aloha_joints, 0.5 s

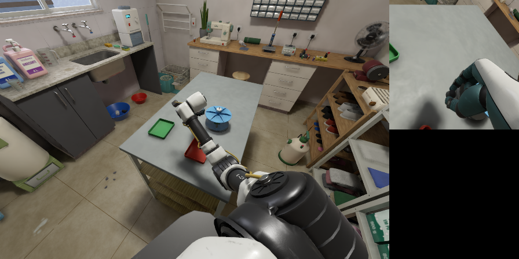R joints 27 21 90 -3 -87 37, 537 -431 950, 0 0 -100, 74 -67 0, 3, tips 16 35 124, 16 61 125, 7 44 64, -10 41 57, -22 41 52. Torso joints 389. Base. Head -38 45. Camera 63 -54 1493, 55 -43 -72, -61 -79 1
[0.466, 0.373, 1.574, -0.048, -1.524, 0.650, 0.03, 0.016, 0.035, 0.124, 0.016, 0.061, 0.125, 0.007, 0.044, 0.064, -0.010, 0.041, 0.057, -0.022, 0.041, 0.052, 0.389, 0.000, 0.000, 0.000, -0.662, 0.787]

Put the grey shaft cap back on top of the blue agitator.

[0.518, 0.690, 1.513, 0.269, -1.512, 0.614, 0.00, 0.016, 0.044, 0.120, 0.017, 0.049, 0.121, 0.007, 0.045, 0.063, -0.010, 0.043, 0.055, -0.022, 0.042, 0.051, 0.389, 0.000, 0.000, 0.000, -0.660, 0.787]
